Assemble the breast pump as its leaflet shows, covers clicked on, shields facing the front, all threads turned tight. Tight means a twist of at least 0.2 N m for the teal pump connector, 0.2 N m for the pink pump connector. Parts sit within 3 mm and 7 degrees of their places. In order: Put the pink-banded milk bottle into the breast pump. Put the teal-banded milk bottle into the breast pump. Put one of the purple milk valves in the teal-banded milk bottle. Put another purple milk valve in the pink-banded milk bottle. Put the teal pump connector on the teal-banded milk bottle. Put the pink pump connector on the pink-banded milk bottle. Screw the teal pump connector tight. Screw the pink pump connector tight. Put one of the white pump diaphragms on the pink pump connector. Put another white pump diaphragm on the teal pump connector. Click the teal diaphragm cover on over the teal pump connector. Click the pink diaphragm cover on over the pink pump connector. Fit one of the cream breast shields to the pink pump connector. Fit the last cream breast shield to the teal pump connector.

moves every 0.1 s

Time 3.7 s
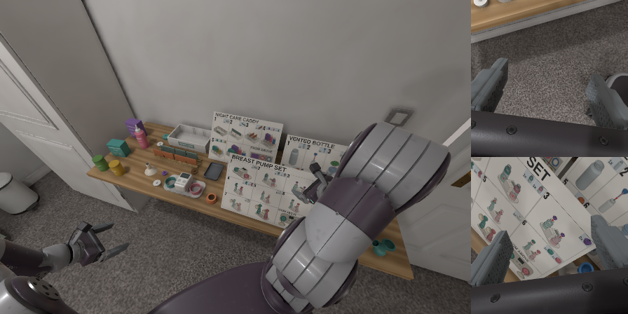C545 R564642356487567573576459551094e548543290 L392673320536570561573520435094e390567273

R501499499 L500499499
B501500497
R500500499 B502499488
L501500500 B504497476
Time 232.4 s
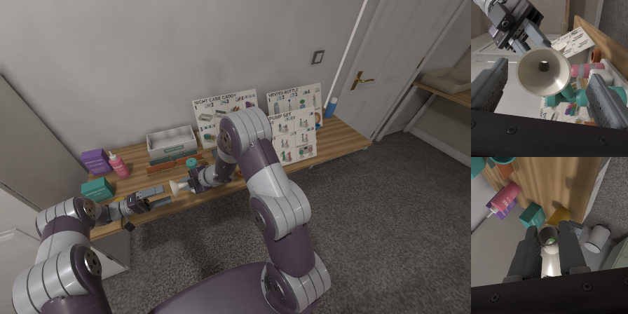C545 R448657364425562522533565431024e505558325 L431657354593495536498598518094e401604301

R510501493496503501500
hold
hold
hold
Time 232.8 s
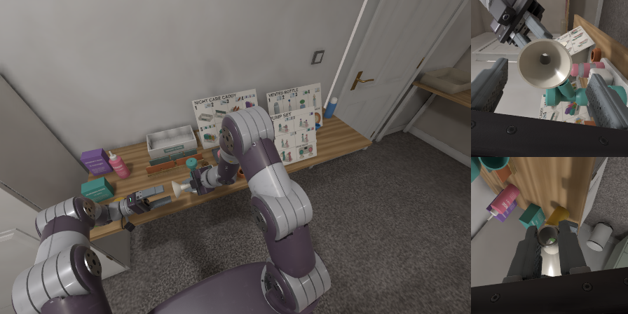C545 R449657363425563522532563429024e506557325 L431657354593495537498598518094e401604301

hold
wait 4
L505498501
L509496503
L514495506
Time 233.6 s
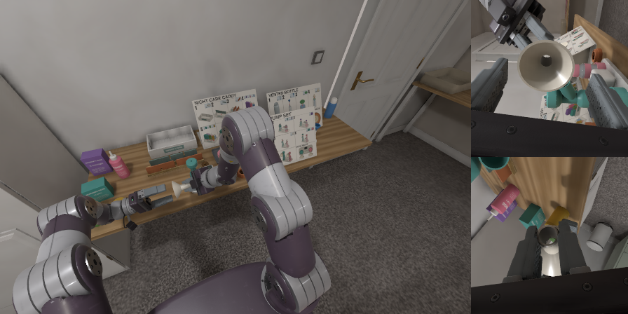C545 R449657363425563522532563429024e506557325 L434656355593495537498598518094e402603301

L518495507500499501500
R501499499 L519497507
L518498506
L516499505
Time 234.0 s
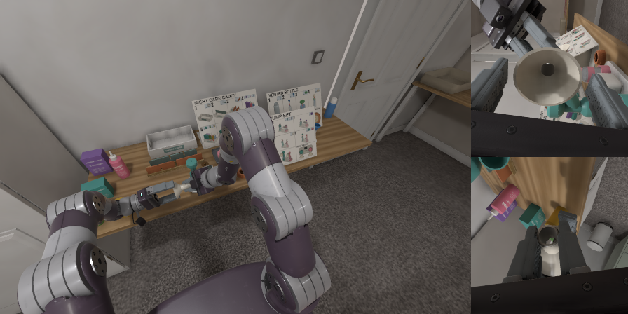C545 R449657363425563522532563429024e506557325 L441655359593496538497598518094e406601303

L514499504
L509499503
L506498501
hold
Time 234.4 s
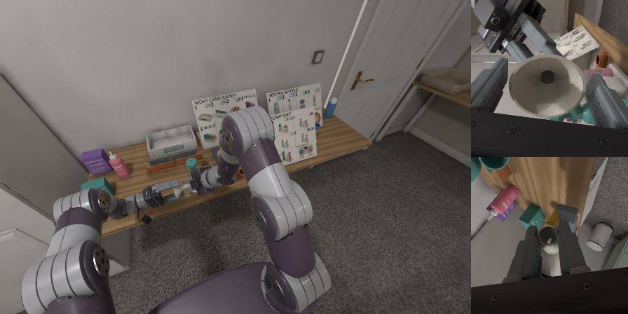C545 R449657363425563522532563429024e506557325 L445655360593496538497598518094e409600305

L501499499
hold
L500499499500500500460
L501499499500500500460
L501499499500500500460
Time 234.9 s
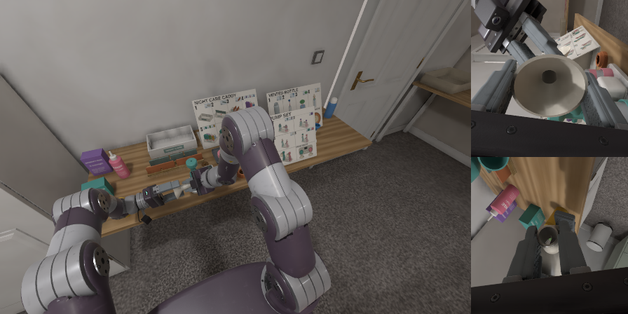C545 R449658363426563522532563429024e506557325 L445655360593496538497598518075e409600305

R500498499 L501499499500500500490
L501499499500500500490
L501500500500500500490
hold
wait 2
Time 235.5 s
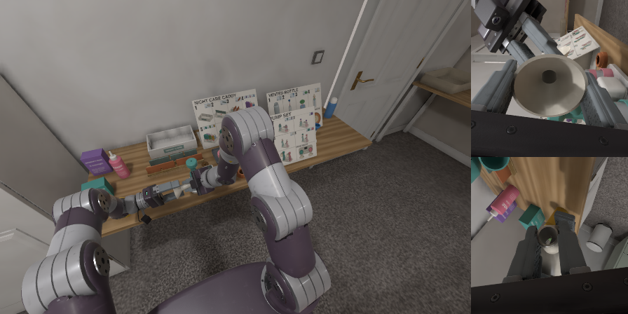C545 R449658363426563522532563430024e506557325 L445655360593496537497598518074e409601305

hold
hold
R501499499500500500500
hold
hold
L501499499
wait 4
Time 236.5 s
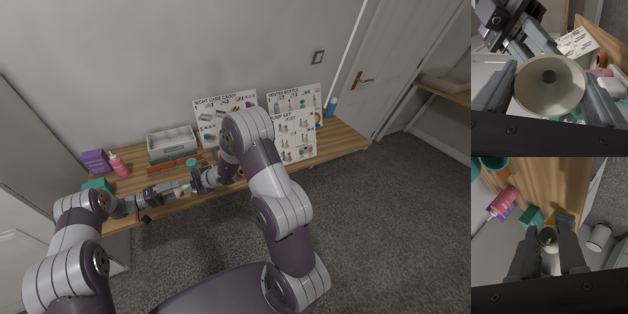C545 R449658363426563522533563430024e506557325 L445655360593496538497598518074e409600305

R500499499500500500522
hold
hold
hold
R502499499
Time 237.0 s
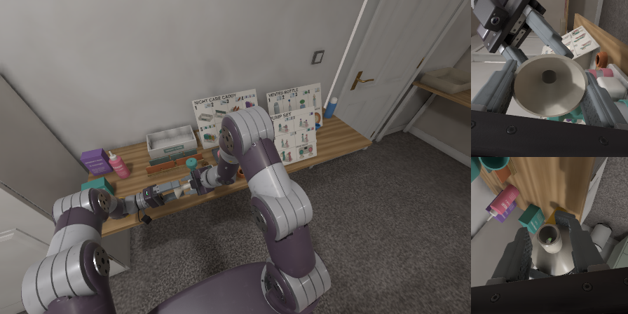C545 R449658363426563522533563430046e506557325 L445655360593496538497598518074e409600305

R505495498
R510490496500500501500 L501499500501499500500
R518484493 L502498501506495502500
R525480492502499500500 L504497504512489505500
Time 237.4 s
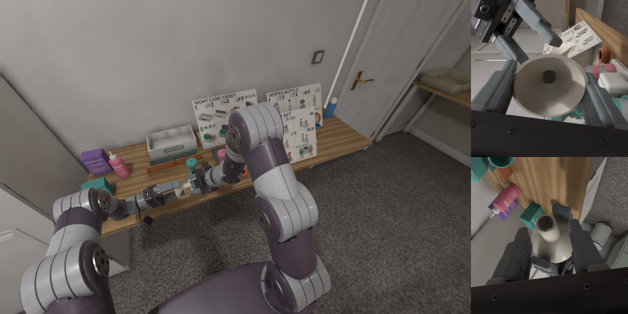C545 R455653361425563523532564430046e509554323 L445655361591495542494597524074e410600304

R531478495507497498500 L507496508520479508500
R534479499513493495500 L508495512525471512500
R537481503521489491500 L507494513525466516500
R538483507528485488500 L505494513523463520500
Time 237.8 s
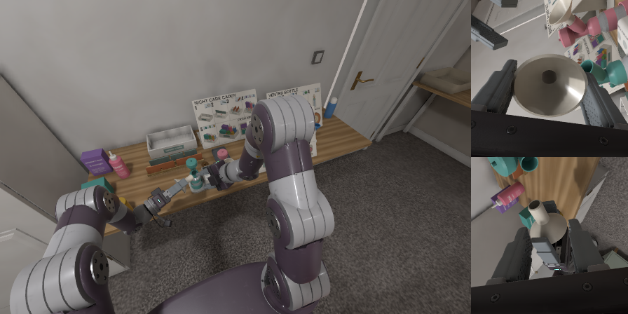C545 R469644361428563529546574451046e519546316 L448653367566490574461580546074e416594303

R537485509532483485500 L505495513518461523500
R536486510532482483500 L505496512512459525500
R536486510532482482500 L504497511503459527500
R536486509531482481500 L504498510494460527500
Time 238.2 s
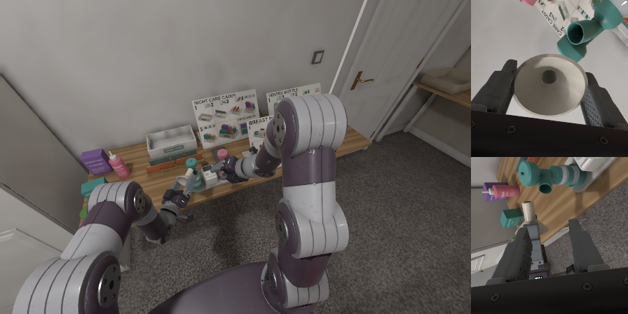C545 R484638366434563540570571502046e527542309 L449652373518496598415550517074e437588303

R536485508530482479500 L506499509483463526500
R535485508529482478500 L508499508474468524500
R535485509528482477500 L510500506468476519500
R535485509527482476500 L513500504466483513500
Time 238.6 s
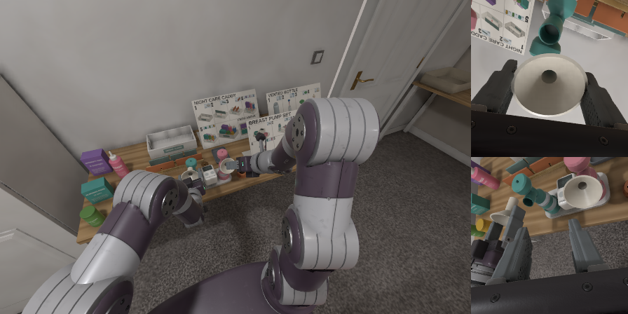C545 R499632370442564550580536547046e531539301 L452652377472531591407514467074e459573297

R535485509524483477500 L514500503472491506500
R533486508519486480500 L513499503481496502500
R526489506513491486500 L507498502491499500500
R518492504508495492500
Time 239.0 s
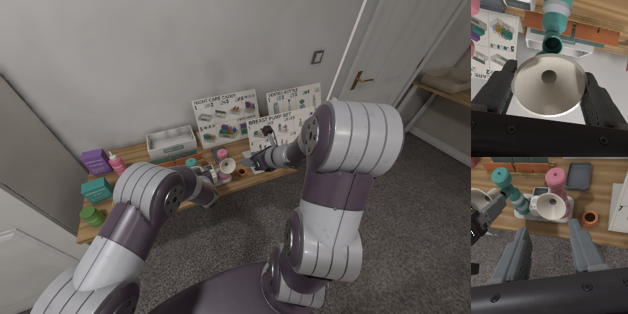C545 R512627373448564556575503566046e535537296 L456652378466550579409502460074e464566295

R508495501504498496500
R502497499
hold
hold
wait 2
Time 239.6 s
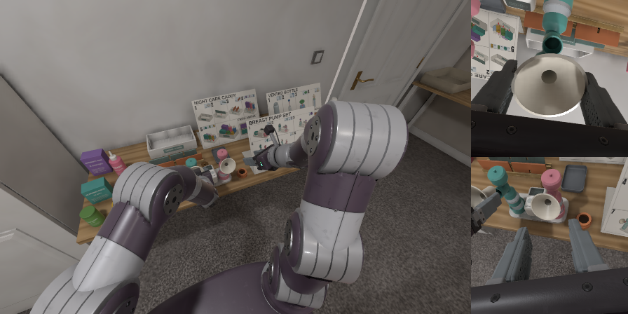C545 R513627373449564557574500567046e535537295 L456652378466550580409502460074e464566295

R498499499
L498498498
hold
R499498498
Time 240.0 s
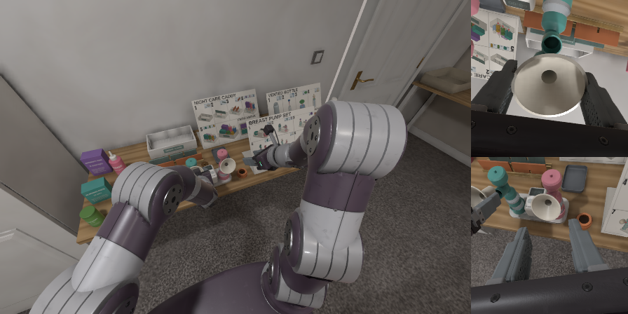C545 R513627373449564557574500567046e535537295 L456652378466550580409502460074e463565295

hold
hold
L500501499500499500500
L500504500500496500500
L501507501499493500500
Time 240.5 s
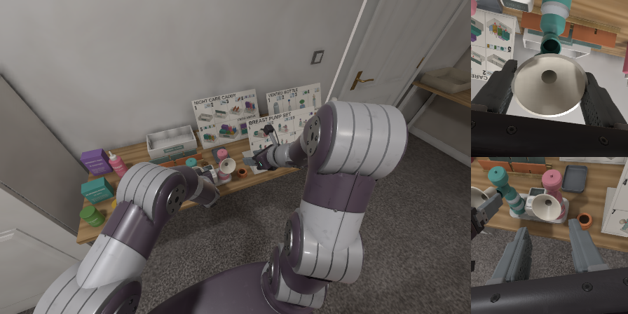C545 R513627373449564557574500567046e535537295 L456653378463550578410502456074e464567296

L502510502498491500500
L501511502499492500500
L500509503500493500500
L499506502500496500500
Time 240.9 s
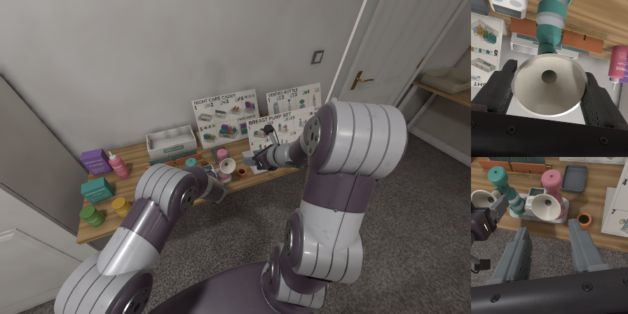C545 R513627373449564557574500567046e535537295 L456658380454552572416501446074e468572299

L498502501
L498500500500500500500
hold
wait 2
L499500500
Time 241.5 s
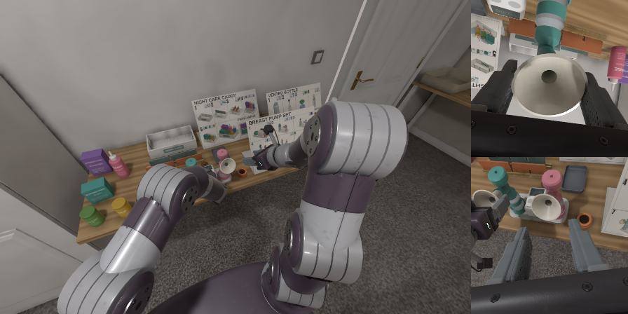C545 R513627373449564557574500567046e535537295 L456658380454552572416501446074e468573300

L498501502
L497501502
L497501502
L497502502
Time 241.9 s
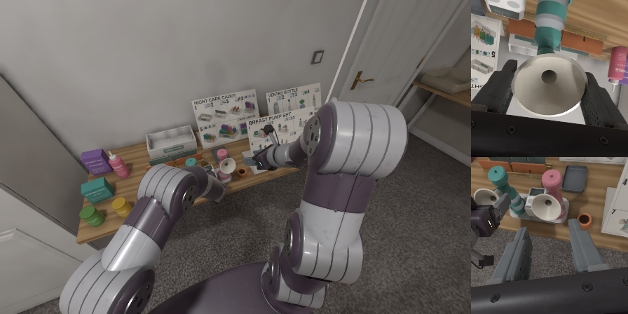C545 R513627373449564557574500567046e535537295 L455659382454552572416501446074e468574301

L498502502
L498502502
L497502502500501500500
L496503501500503500500
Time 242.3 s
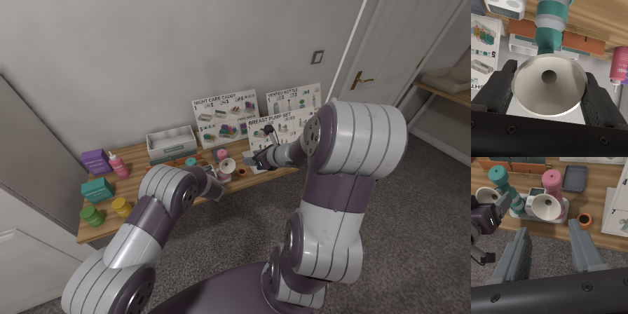C545 R513626373449564557574500567046e535537295 L454660384454551573415501447074e467575302

L499499499500500500500
hold
hold
hold
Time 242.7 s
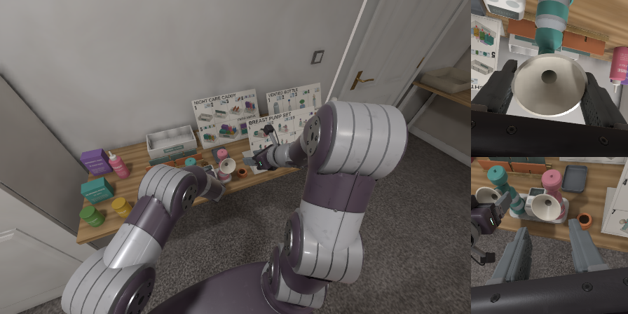C545 R513627373449564557574500567046e535537295 L454660383454551572416500446074e467575302

hold
hold
L500498497
L501497496
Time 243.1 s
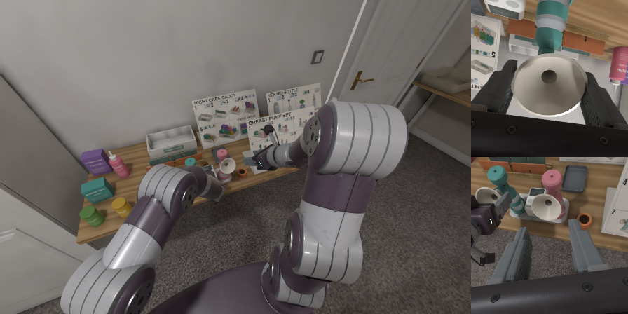C545 R513627373449564557574500567046e535537295 L454660383454551572416501446074e467575302

L503496494
L503495492
L503493491500499499500
L503491492
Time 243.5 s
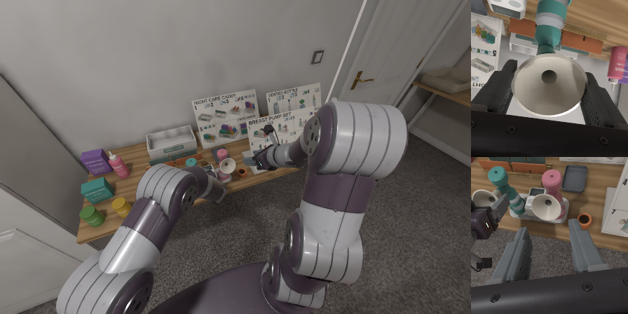C545 R513627373449564557574500567046e535537295 L456658380454552572416501446074e468573300

L503488494
L503486495
L501488497
L500491498
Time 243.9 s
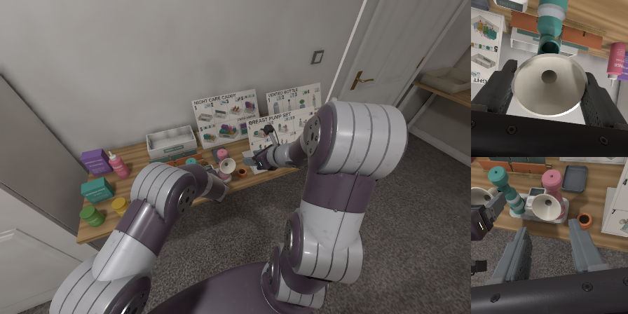C545 R513627373449564557574500567046e535537295 L457653379454552572416501446074e468569298

L500494499
hold
hold
hold
L499503498500501500500
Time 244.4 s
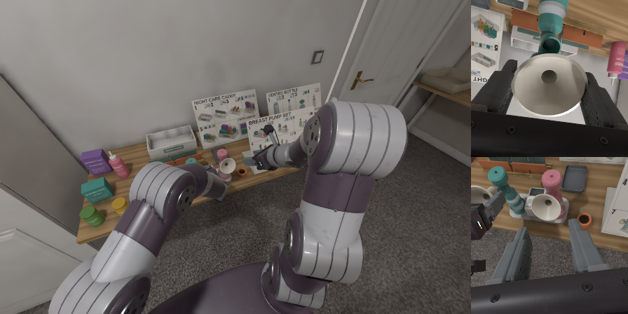C545 R513627373449564557574500567046e535537295 L457652379454552572416501445074e468568297

L498507498500503500500
L497511500500504500500
L497512501500504500500
L497508501500503499500
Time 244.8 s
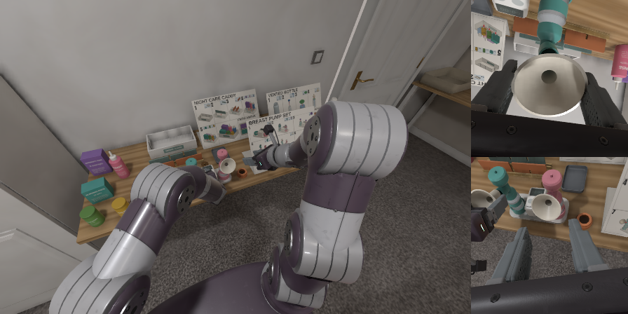C545 R513627373449564557574500567046e535537295 L456657379457552574414501450074e467570299

L498504501
hold
L499499499
hold
hold
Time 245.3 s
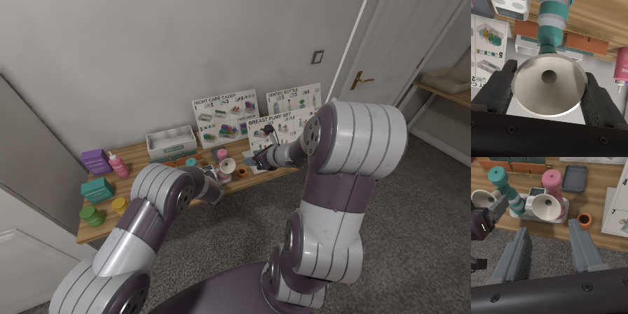C545 R513627373449564557574500567046e535537295 L456658380459552574413502451074e467571299

hold
L499500500
L498501501
L498501502
L498501502
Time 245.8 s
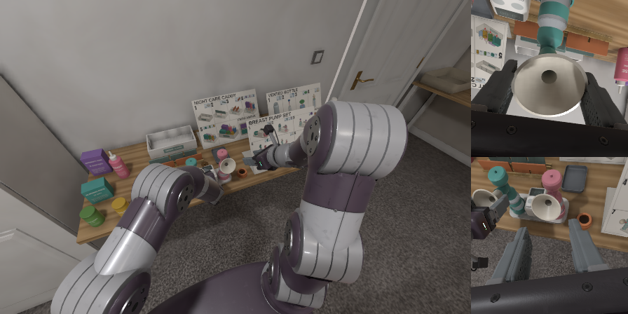C545 R513627373449564557574500567046e535537295 L455659381459552574413501451074e466572300

L497502502
L497502502
L498503502
L498503502500501500500
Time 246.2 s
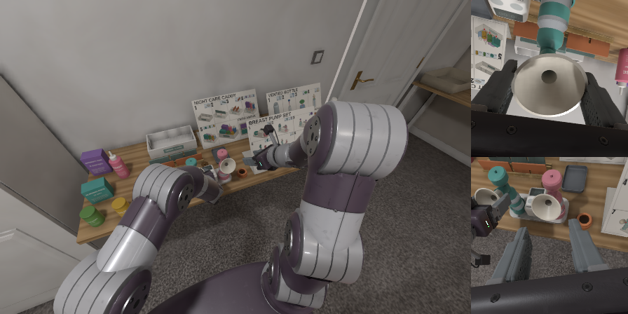C545 R513627373449564557574500567046e535537295 L455660382459552574413501451074e466573301

L497502501500503500500
L496501500500504500500
L495501500500504500500
L495501501500505500500
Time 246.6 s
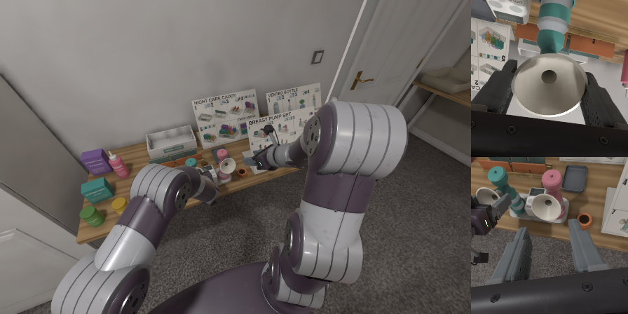C545 R513627373449564557574500567046e535537295 L453661383462552576411501455074e464574301

L495502501500504500500
L496502501500503500500
L497502502
L500499498
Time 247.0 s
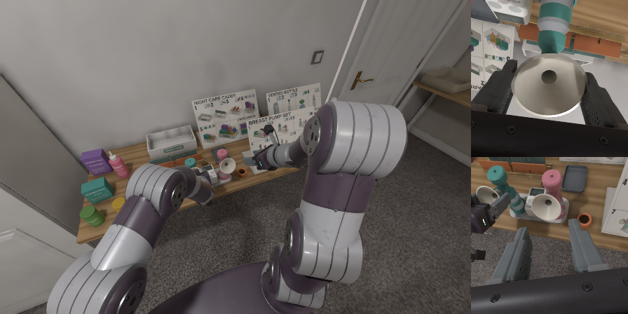C545 R513627374449564557574500567046e535537296 L452661385466552579409501460074e462574302

hold
hold
hold
L499499498
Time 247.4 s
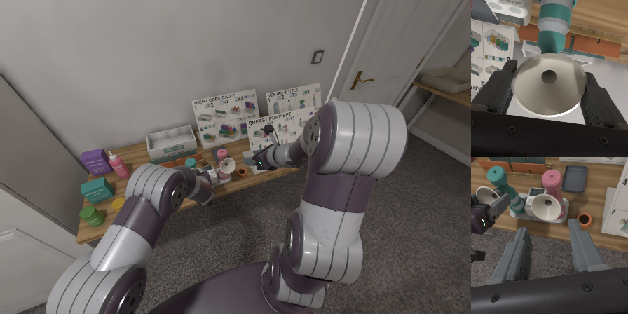C545 R513627373449564557574500567046e535537295 L452662384466552578409501459074e462574302

hold
L499499499500500500520
hold
L499500499
L500498497
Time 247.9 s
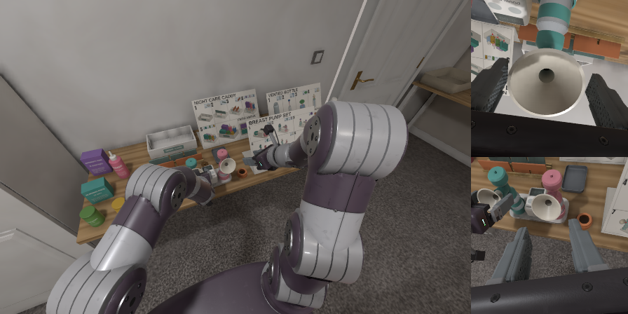C545 R513627373449564557574500567046e535537295 L452662384466552578409501459094e462574302

L501495493
L504491487
L508487480
L510483474
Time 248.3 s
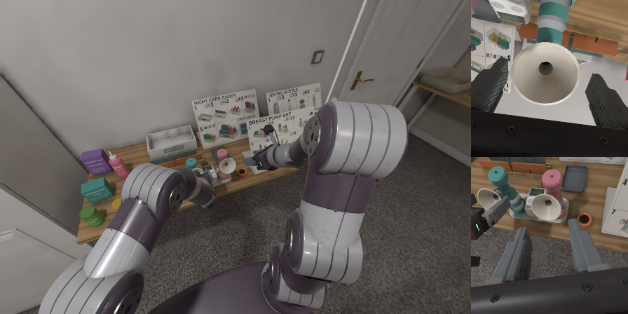C545 R513627373449564557574500567046e535537295 L454659379466552578409501460094e463570298

L511481470
L510483473
L508487480
L504492488
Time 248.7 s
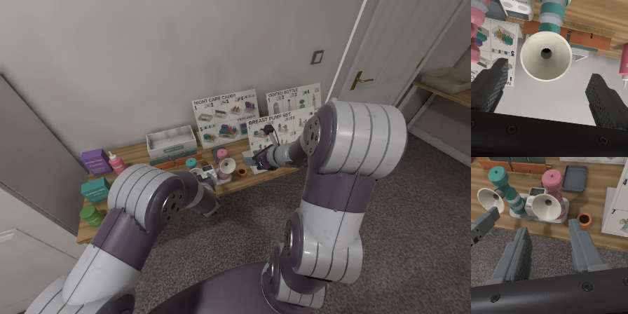C545 R513627374448564557574500567046e535537295 L459652369466552578408501460094e465562291

hold
hold
hold
hold
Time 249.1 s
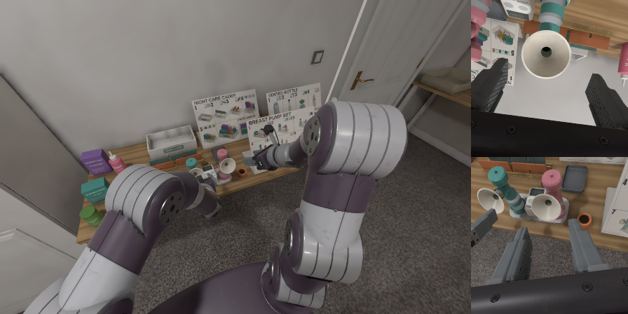C545 R513627373449564557574500567046e535537295 L459651368466552578409501459094e466561290

L498499492
L495499485
L491498475
L488499467
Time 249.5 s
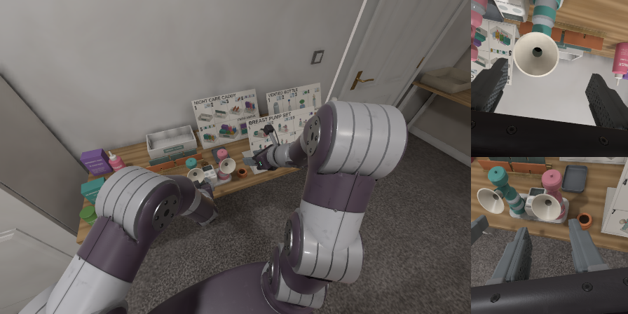C545 R513627373448564557574500567046e535537295 L457651360466552578408501460094e465560287

L487499463
L488499464
L490499472
L493500481
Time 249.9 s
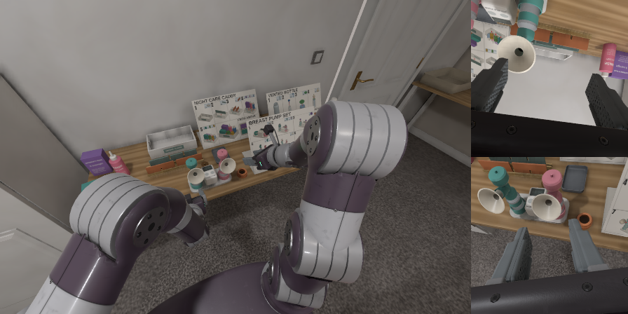C545 R513626374448564557574500567046e535537296 L452651347467552578408501460094e463556281

L496500490
hold
hold
hold
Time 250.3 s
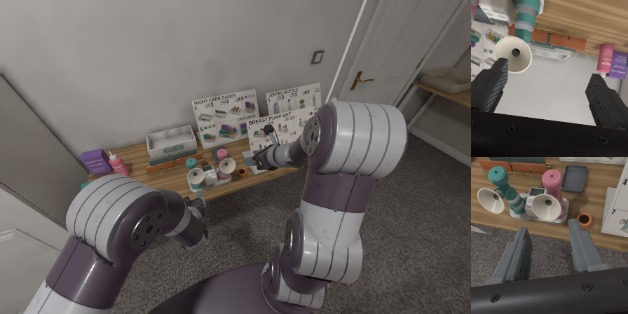C545 R513627373449564557574500567046e535537295 L452651346466552578409501460094e463556279

hold
hold
hold
hold
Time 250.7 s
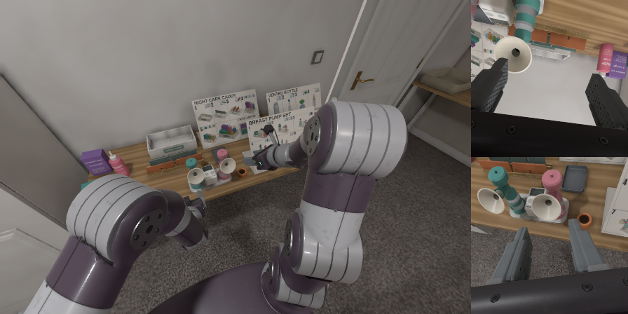C545 R513627373449564557574500567046e535537295 L452651346466552578409501460094e463556280

hold
hold
hold
hold
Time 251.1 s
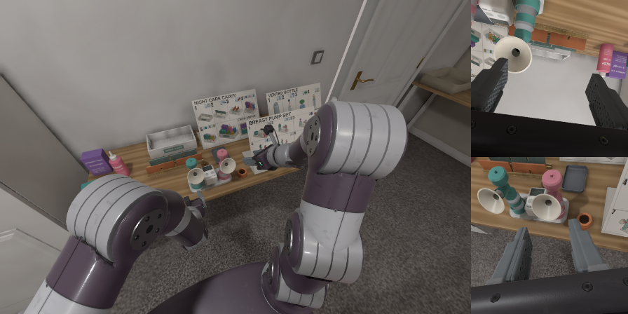C545 R513627373449564557574500567046e535537295 L452651346466552578409501460094e463556280

done
